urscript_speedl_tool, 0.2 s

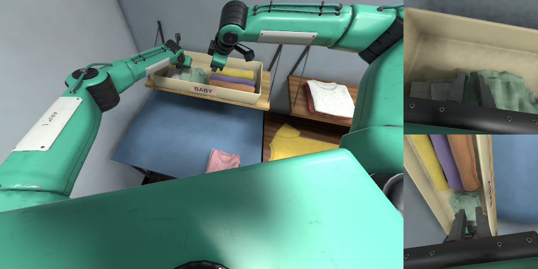R 56 348 531, -13 88 46, -27 42 -87, 17. L -97 492 753, 14 75 64, 97 3 -26, 22. Base. Camera 857, 0 87 50, 100 0 0

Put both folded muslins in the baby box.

speedl(in_tool([0.000, 0.000, 0.000, 0.00, 0.00, 0.00]), a=5) # right
rq_move(215) # right
speedl(in_tool([-0.001, -0.002, -0.002, 0.00, 0.00, 0.00]), a=5) # left
rq_move(210) # left
set_base([0.000, 0.000, 0.00])
